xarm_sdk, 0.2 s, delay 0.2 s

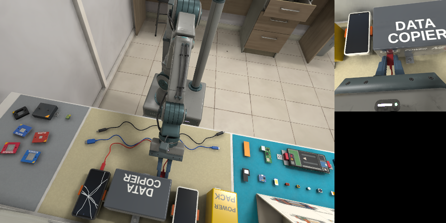R 573 80 55, 64 3 -77, 4 -100 -1, 17. Base. Camera 753 96 700, -56 -7 -82, -22 97 6
arm.set_servo_cartesian([572.8, 80.1, 55.4, -179.5, -39.7, 2.2])
arm.set_gripper_position(129)
base.move(0.0, 0.0, 0.0)

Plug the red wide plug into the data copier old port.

arm.set_servo_cartesian([571.8, 79.5, 55.3, -180.2, -39.6, 2.1])
arm.set_gripper_position(221)
base.move(-0.9, 0.0, 0.0)
